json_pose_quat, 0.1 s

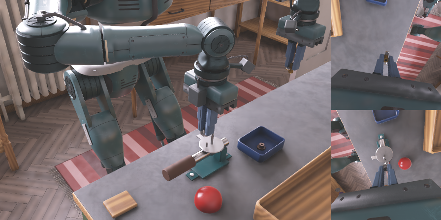R 483 -103 129, 0 -1 -100, 100 0 0, 11. L 442 261 153, 0 0 -100, -100 0 0, 13. Base. Camera 896 -541 586, -65 51 -57, 62 79 0
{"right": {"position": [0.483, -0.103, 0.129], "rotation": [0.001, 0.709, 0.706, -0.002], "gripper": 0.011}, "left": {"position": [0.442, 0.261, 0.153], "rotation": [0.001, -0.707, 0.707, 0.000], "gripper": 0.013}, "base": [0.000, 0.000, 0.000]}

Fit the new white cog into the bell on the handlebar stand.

{"right": {"position": [0.484, -0.095, 0.128], "rotation": [0.001, 0.706, 0.708, -0.003], "gripper": 0.000}, "left": {"gripper": 0.000}}
